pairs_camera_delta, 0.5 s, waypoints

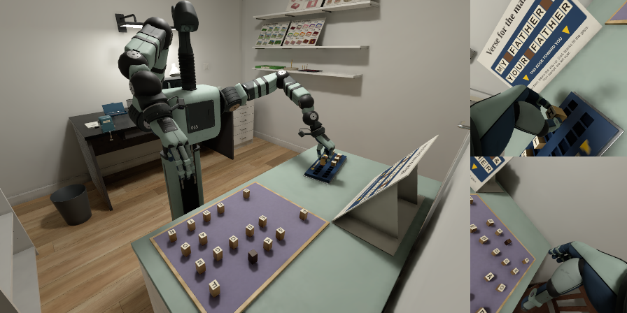R -134 21 535, 1 89 45, 66 33 -67, 81, tips 13 -10 103, 18 89 104, 3 90 105, -11 90 102. L 410 13 1012, 0 89 45, -76 -29 58, 7, tips 13 -26 104, 13 -53 105, 6 -37 53, -9 -35 47. Base. Camera 561, -1 -89 -45

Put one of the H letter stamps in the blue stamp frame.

R: position x=+0 y=+0 z=+0 | L: position x=+70 y=-9 z=+52 rotation rx=+0.2 ry=-2.5 rz=-1.7 grip=-7 thumb thumb_x=+1 thumb_y=-14 thumb_z=-4 index index_x=+2 index_y=+15 index_z=-5 middle middle_x=+0 middle_y=+0 middle_z=+1 ring ring_x=+0 ring_y=+0 ring_z=+1 | base forward=+0 left=+0 turn_left=+0.0
